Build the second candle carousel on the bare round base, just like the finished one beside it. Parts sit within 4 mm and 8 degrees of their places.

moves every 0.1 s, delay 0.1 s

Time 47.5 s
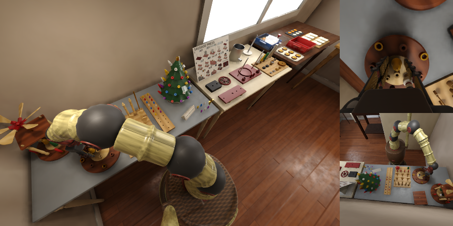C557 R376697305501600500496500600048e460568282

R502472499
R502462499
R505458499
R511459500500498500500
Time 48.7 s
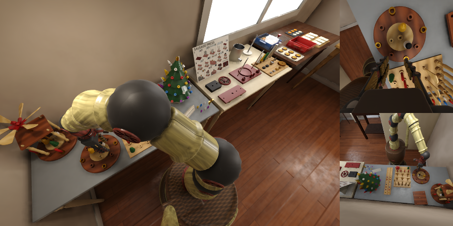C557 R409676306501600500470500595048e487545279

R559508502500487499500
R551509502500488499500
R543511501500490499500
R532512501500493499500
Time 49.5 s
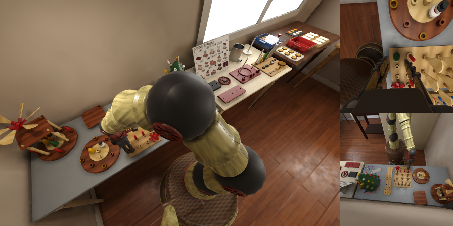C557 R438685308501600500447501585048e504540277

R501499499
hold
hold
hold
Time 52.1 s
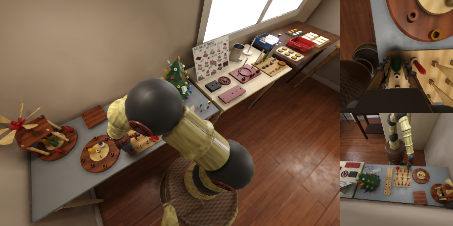C557 R438703308502600500447501585032e493548282

hold
hold
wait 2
R501495499
R501490499
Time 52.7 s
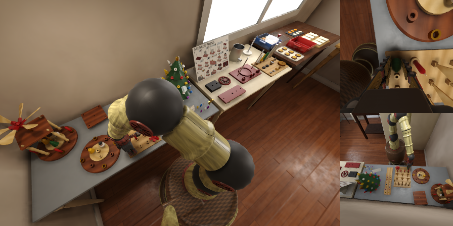C557 R438703308501600500447501585031e493548282

R501481499
R500474499500501500500
R496469499500505500500
R492470498500509499500
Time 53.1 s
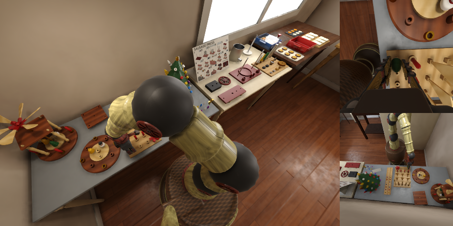C557 R438695308501600500448500585031e497545280

R484475498500515499500
R478481497500520500500
R471489496500526500500
R468496494500530500500
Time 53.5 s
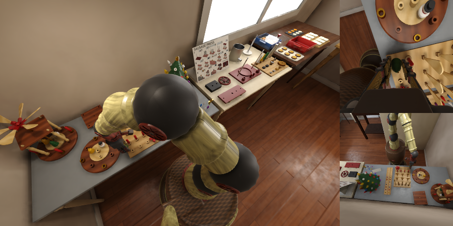C557 R430686307502600500469500595031e498542278

R466499494500532500500
R466499494500531501500
R467499494500531501500
R467500494500532501500
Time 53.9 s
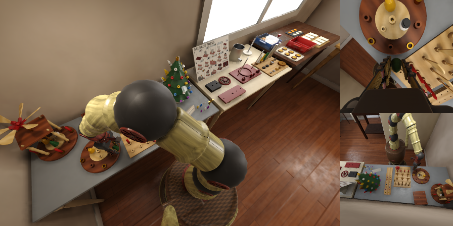C557 R416686305502600500513500599031e490546279

R465499494501533501500
R465499495501533501500
R466500494500532501500
R467501495500531501500
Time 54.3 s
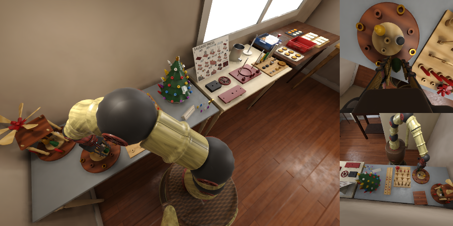C557 R402687303503600500555498583031e480550279

R471503495500527501500
R477506496500522501500
R485507497500516501500
R490506498500510501500
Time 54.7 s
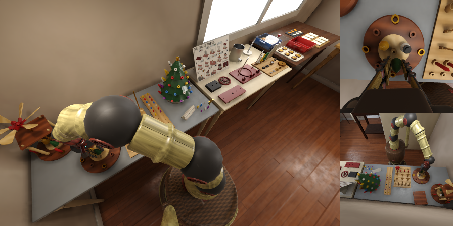C557 R391689301502600500581498558031e472556279

R496505499500505501500
R499504499
hold
hold
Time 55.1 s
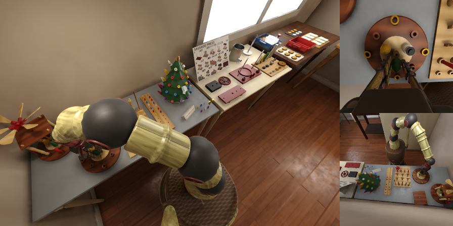C557 R389692301502600500585499553031e469559280

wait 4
R502499499
R503499497
R504500496
R504499495
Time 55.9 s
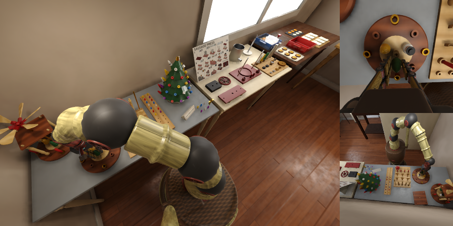C557 R389692301502600500585499553031e469559280

R505500495
R505500495
R505500495
R504499495
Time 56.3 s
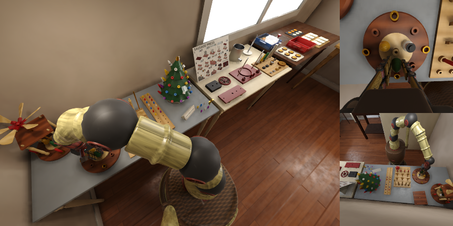C557 R390693299502600500585499553031e470558279

R503500496
R502502498
R502503499
R501503500
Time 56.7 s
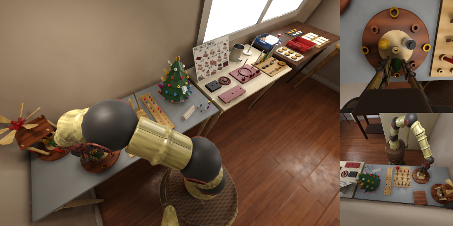C557 R391694297502600500585499553031e470558278

R501502500
R501503500
R501503499
R501503499
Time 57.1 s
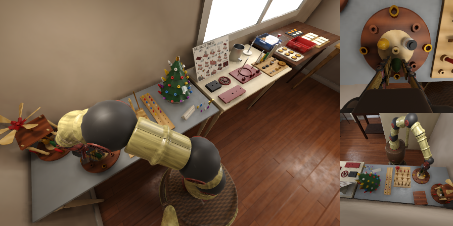C557 R391696297502600500585499553031e469559278

R501502499
R502503499
R501502500
R501501500
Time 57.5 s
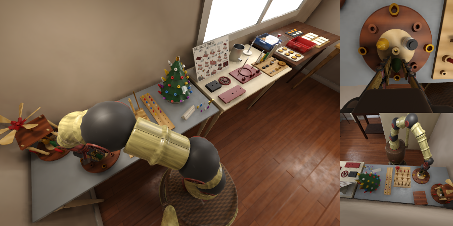C557 R391698297502600500585499553031e468560279

R501498500
hold
hold
hold
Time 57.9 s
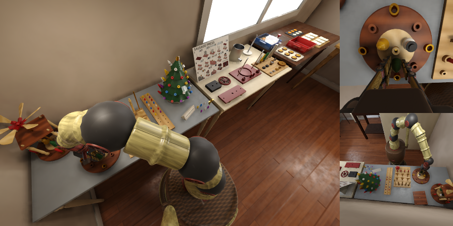C557 R391697297502600500585499553031e468560279

hold
hold
hold
R502499500500500500517
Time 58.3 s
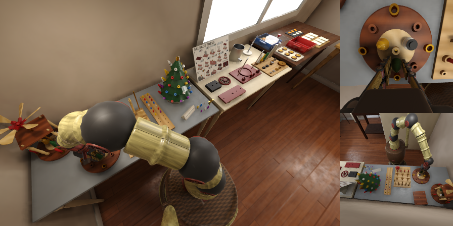C557 R391698297502600500585499553031e468560279

hold
hold
hold
hold
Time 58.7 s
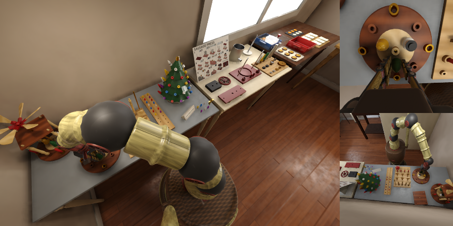C557 R391698297502600500585499553031e468560279

hold
hold
hold
hold
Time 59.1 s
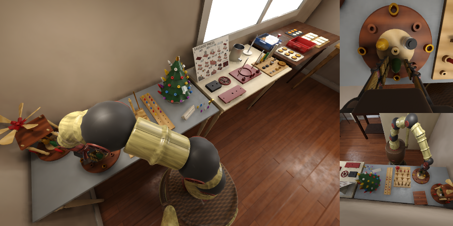C557 R391698297502600500585499553048e468560279

hold
hold
hold
R501494499
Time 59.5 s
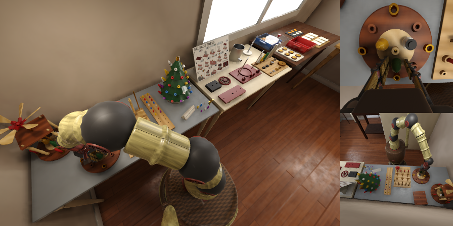C557 R391698297502600500585499553048e468560279

R501490499
R501481499
R501474500
R501465500
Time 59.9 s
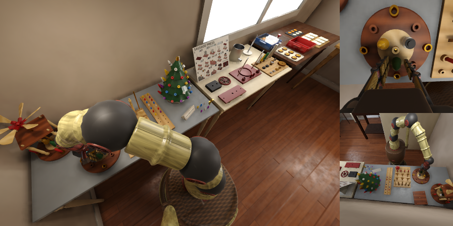C557 R391695297502600500585499553048e470558278

R503461500500499500500
R505460502500496500500
R509465504500491500480
R515475508500485499500
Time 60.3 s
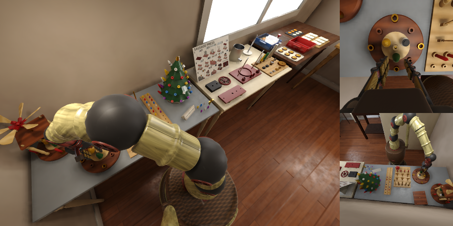C557 R391682297501600500584499554048e476552277

R519483510500480499500
R524492514500474500500
R527499516500470500500
R530503516500469500500
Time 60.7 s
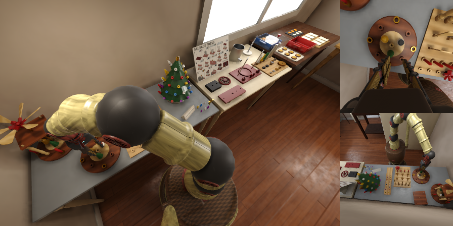C557 R398673302501600500566500575036e483547277

R529503516500469500500
R529503516500468500500
R529503516501467499500
R530504516501467499500
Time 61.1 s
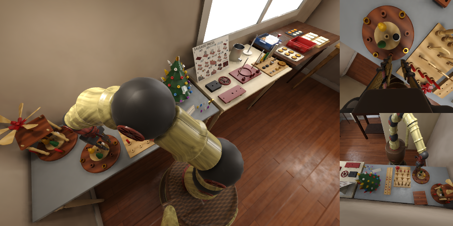C557 R410675308501600499527501596028e490544279

R530504516500468500500
R529504517500468500500
R528504516500469500500
R525507513501473499500
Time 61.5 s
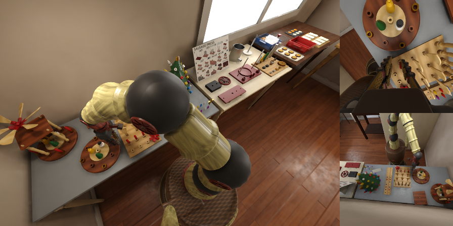C557 R420677314501600499487501599028e496542281

R520509511501479500500
R514509507500484500500
R510508505500489500500
R506507502
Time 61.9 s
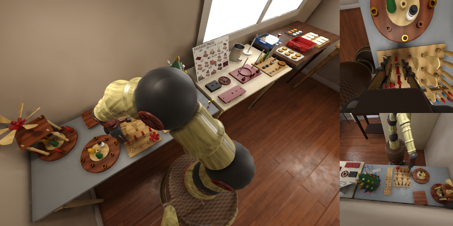C557 R429681320501600499452501588028e498542283

R503505500
R501502500
hold
hold
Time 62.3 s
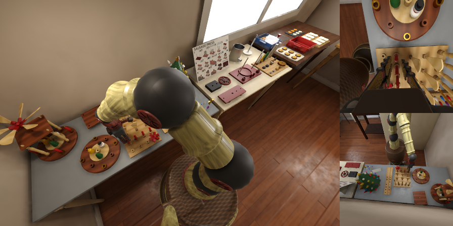C557 R430684320501600499448501585028e498543283

hold
hold
R501498499
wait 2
R501502499500499500500
R501507499
R501515499
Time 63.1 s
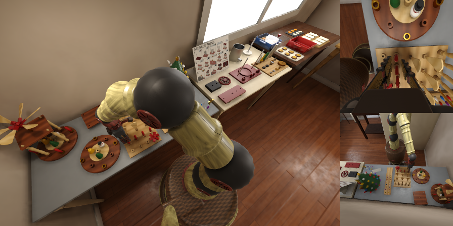C557 R430684320501600500447501585028e497543284

R501521499501500500500
R501520499
R501513499
R501505499
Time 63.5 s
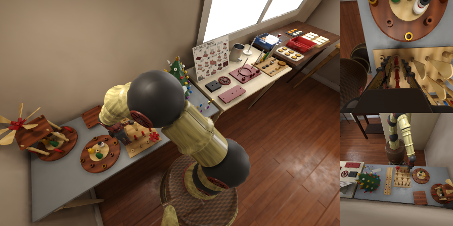C557 R430692320502600500447501585028e493546285

hold
hold
R501498500500500500472
hold
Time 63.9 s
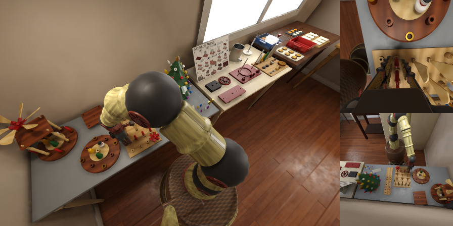C557 R430694320502600500447501585028e492547286

hold
hold
hold
hold
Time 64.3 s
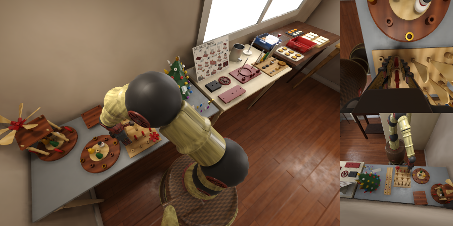C557 R430694320502600500447501585019e492547286

hold
hold
hold
hold
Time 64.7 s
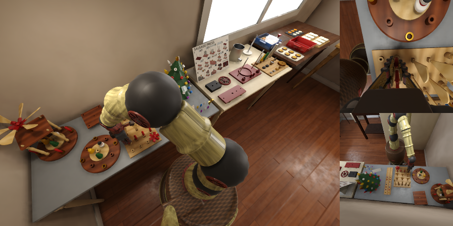C557 R430694320502600500447501585011e492547286

R502494500
R501489500
R501480499
R501472499
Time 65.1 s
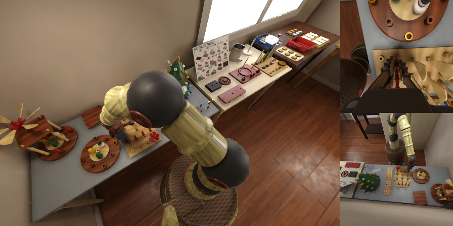C557 R430691320502600500447501585011e493546285

R498463498
R494459497
R486461493
R477468489
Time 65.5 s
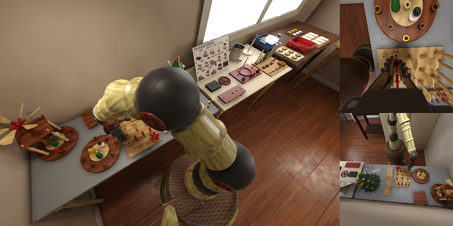C557 R429679320501600501447500585011e499541282

R465478484
R456485480
R450491477
R447493475
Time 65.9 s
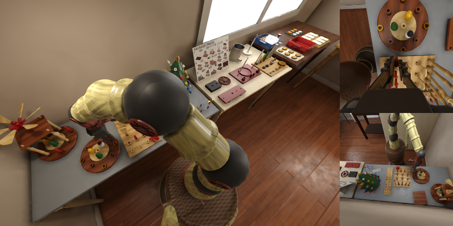C557 R413669313503600501447501585011e495541279

R446495474499500501500
R445495474
R445495475
R445495475
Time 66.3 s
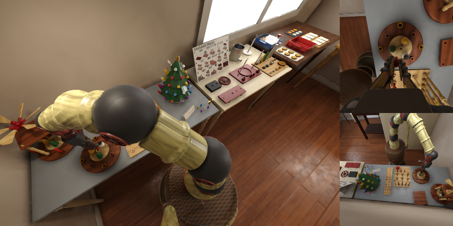C557 R391667303503600500447501585011e481548278

R448498476
R451501477
R459509481
R467517485
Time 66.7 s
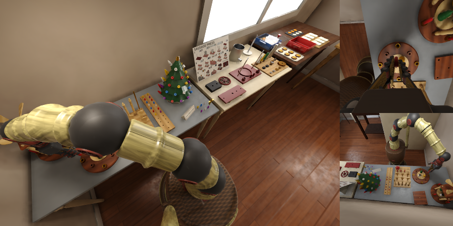C557 R370668294503600500447501585011e466557276

R479526490
R488530494
R496530497
R500525499
